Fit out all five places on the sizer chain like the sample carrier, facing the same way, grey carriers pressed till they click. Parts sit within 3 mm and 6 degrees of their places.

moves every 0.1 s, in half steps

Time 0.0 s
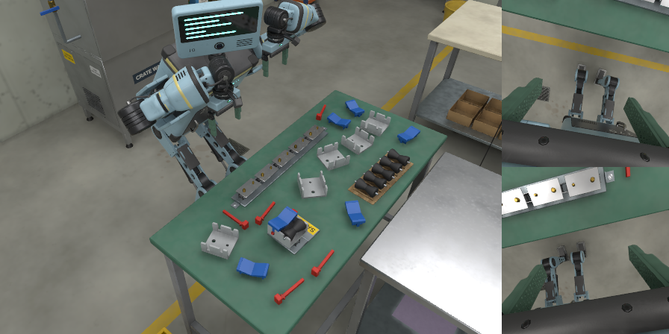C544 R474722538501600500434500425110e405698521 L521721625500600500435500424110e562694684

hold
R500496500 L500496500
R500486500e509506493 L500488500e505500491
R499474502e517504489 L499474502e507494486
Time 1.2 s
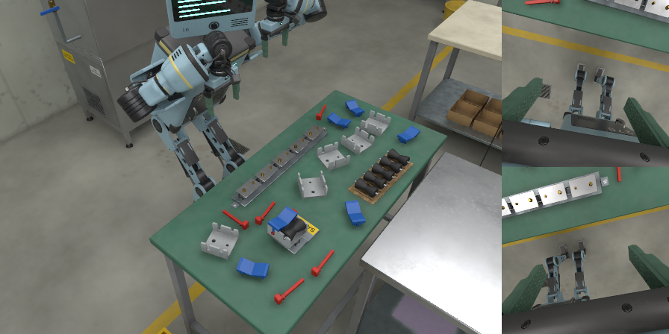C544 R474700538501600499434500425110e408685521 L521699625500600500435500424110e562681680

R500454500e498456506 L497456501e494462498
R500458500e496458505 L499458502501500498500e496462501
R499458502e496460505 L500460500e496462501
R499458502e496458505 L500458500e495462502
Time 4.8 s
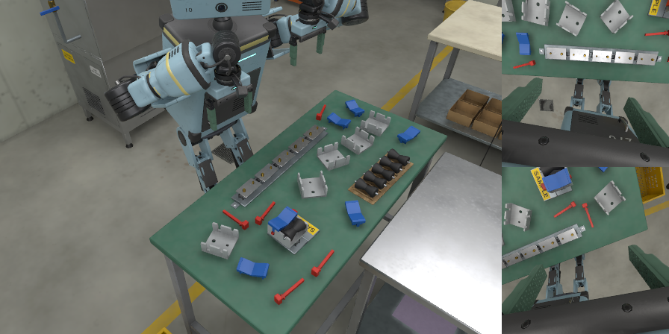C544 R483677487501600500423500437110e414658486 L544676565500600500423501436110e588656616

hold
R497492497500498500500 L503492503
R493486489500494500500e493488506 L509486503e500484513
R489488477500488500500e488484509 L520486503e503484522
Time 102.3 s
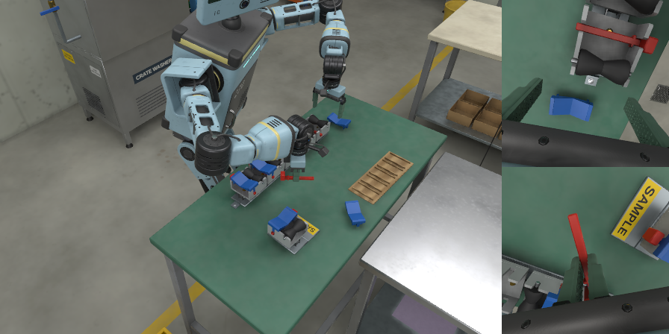C544 R533756508501600499490499401009e471687463 L575758603500600501424500565110e578681676

R469500619502550501500 L557520553
R469504619502550501500 L554536552
R472502618500548500500 L547538541
R471508615500546500500 L536544535
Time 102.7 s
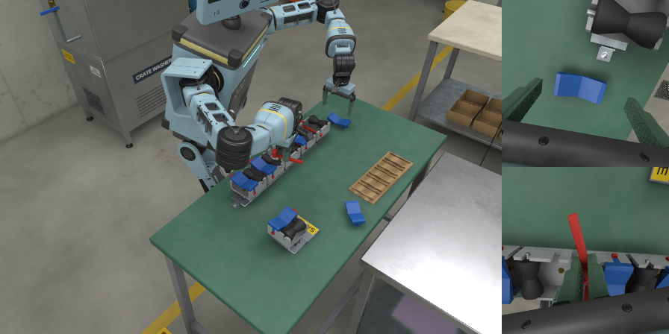C544 R527756534501600499456500410009e487687469 L586764613500600501423499564110e576685685

R472518600502542501500e583512547 L525538524
R479526580502534501500 L516524514
R487526548502522501500 L507510505
R494518523
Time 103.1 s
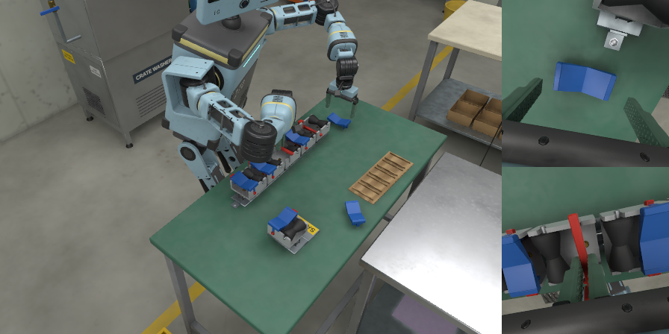C544 R522761551500600500436500423009e501691478 L590770617500600501423499564110e576688687

R497508508501504498500
L500498500
R500500500500500500500
hold
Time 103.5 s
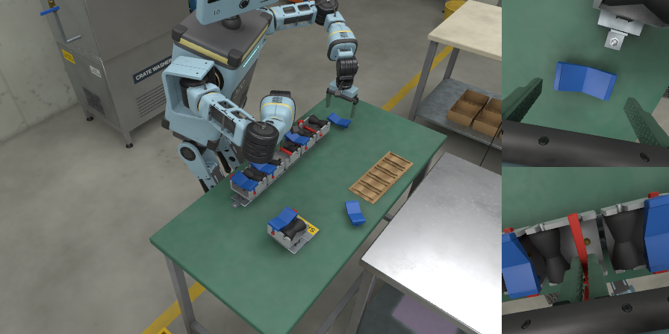C544 R522762552501600500434501425009e502692478 L590770617500600501423499564110e576688687

L500502500
R500506500 L501508498
R498514499 L501518498
R498518499 L501528498
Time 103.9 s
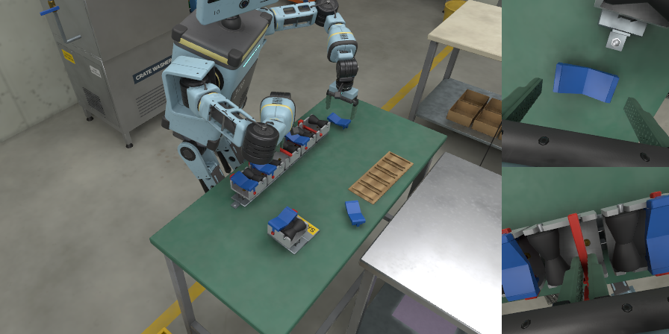C544 R522764552501600500435501424009e502693478 L591772617500600501423499564110e576689687

R498518499 L500536500e503510491
R498512499 L500536500
L502532501
L500526500
